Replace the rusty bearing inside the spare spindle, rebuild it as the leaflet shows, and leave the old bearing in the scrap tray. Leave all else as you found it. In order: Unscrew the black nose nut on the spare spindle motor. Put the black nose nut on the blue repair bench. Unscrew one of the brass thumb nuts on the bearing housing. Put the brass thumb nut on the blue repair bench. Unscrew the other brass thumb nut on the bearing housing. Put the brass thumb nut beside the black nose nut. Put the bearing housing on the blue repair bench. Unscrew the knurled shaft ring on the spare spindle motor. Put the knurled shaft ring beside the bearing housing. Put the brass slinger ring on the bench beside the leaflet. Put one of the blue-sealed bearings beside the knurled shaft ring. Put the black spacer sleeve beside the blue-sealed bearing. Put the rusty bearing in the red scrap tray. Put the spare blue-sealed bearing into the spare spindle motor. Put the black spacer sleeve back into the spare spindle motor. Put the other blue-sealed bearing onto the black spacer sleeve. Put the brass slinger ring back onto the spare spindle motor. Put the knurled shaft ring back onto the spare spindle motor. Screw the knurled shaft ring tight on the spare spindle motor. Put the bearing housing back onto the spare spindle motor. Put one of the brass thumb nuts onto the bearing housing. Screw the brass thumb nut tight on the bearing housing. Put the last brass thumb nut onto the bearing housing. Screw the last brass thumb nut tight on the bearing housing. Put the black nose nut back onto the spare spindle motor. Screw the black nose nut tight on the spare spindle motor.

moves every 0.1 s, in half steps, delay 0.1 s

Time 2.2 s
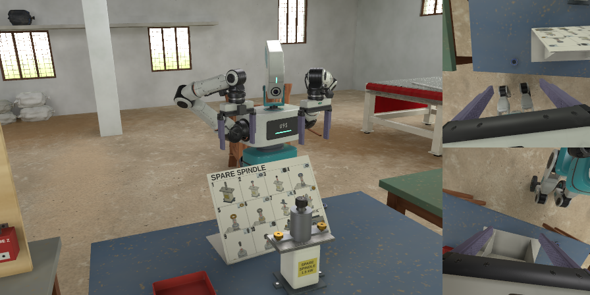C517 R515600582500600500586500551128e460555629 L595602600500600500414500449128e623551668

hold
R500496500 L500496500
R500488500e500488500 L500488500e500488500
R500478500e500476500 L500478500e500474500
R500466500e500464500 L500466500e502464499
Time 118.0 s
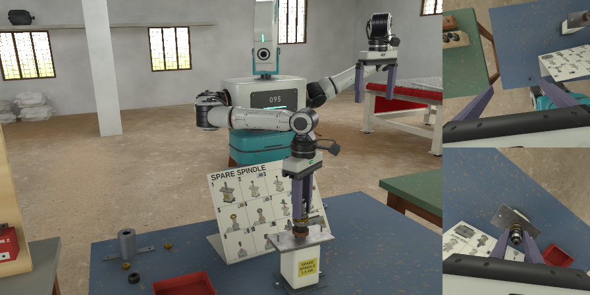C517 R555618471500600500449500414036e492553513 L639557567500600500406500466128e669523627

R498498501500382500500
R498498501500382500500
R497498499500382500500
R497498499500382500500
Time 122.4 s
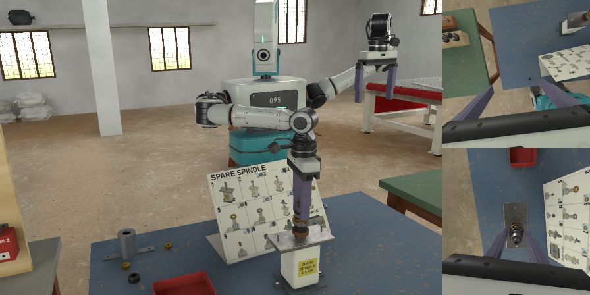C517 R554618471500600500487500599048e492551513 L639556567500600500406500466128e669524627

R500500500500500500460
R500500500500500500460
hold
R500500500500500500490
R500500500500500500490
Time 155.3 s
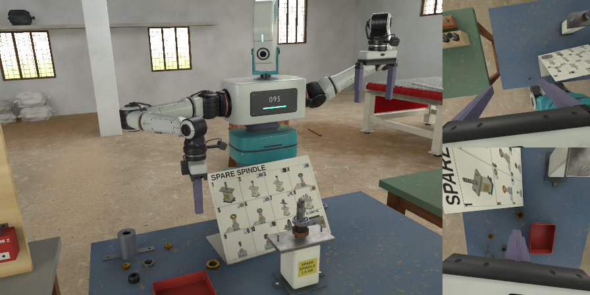C517 R481626494500600500521500402000e424559544 L639556567500600500406500466128e669523627

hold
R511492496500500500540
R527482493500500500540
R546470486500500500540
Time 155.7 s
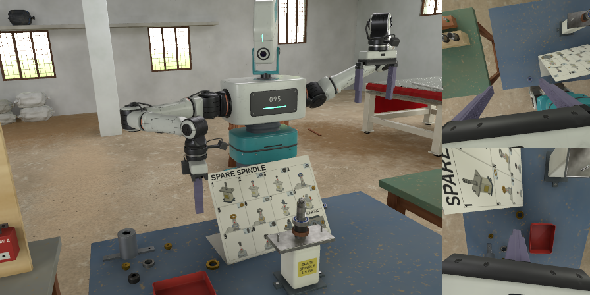C517 R483625493500600500521500402000e426559542 L639556567500600500406500466128e669523627

R563460480500500500540
R580450475500500500540
R591444471500500500536
R598442471
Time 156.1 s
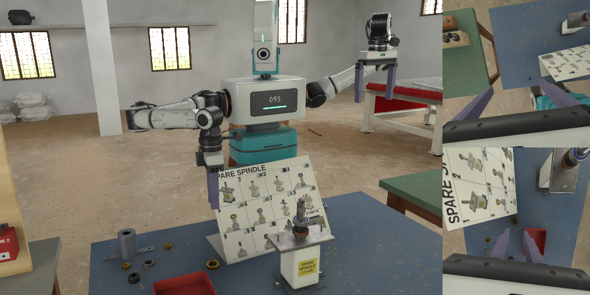C517 R498615489500600500521500402055e439557529 L639556567500600500406500466128e669523627

R600442470
R602446469
R603450469e600466457
R603454469
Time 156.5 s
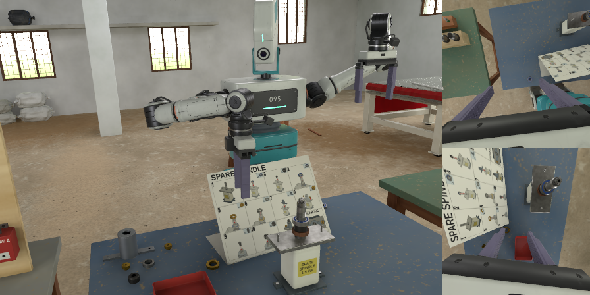C517 R520603482500600500521500402062e459551518 L639556567500600500406500466128e669523627

R605458468
R603470469
R599484468
R581506472
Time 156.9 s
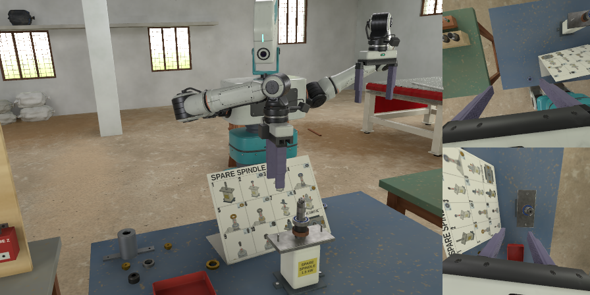C517 R543595475500600501521501402062e484545514 L639556567500600500406500466128e669523627

R561526479
R533552486
R516572492
R505584496
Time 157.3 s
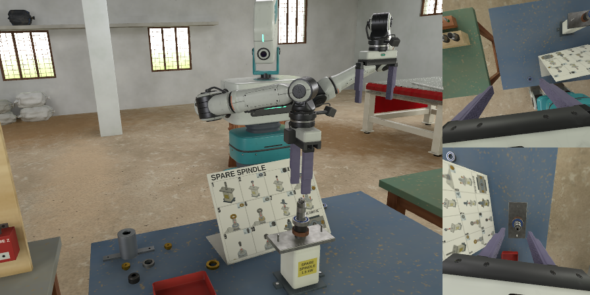C517 R554602472500600500521500402062e493550513 L639556567500600500406500466128e669523627

R501584497
R499570498
R500554500
R500538500
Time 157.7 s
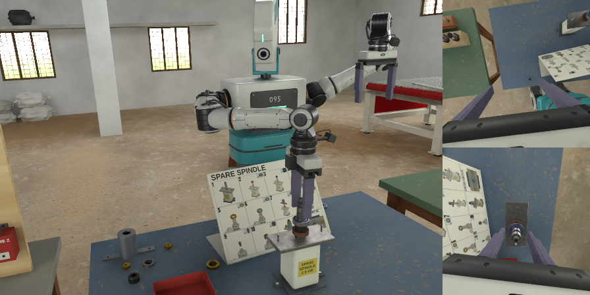C517 R555619471500600500521500402062e492557512 L639556567500600500406500466128e669523627

R500526500
hold
R500504500500500500460
R500500500500500500460
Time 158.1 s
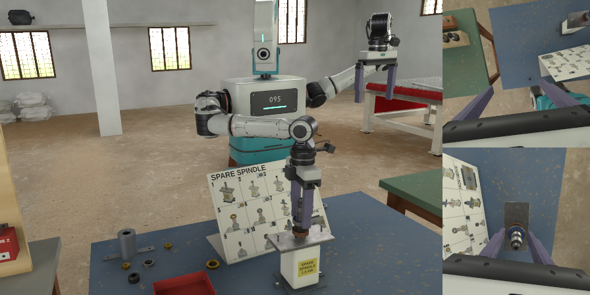C517 R555624471500600500521500402062e492559512 L639556567500600500406500466128e669523627

R500500500500500500460
R500500500500500500460
R500498500500500500490
R500498500500500500490
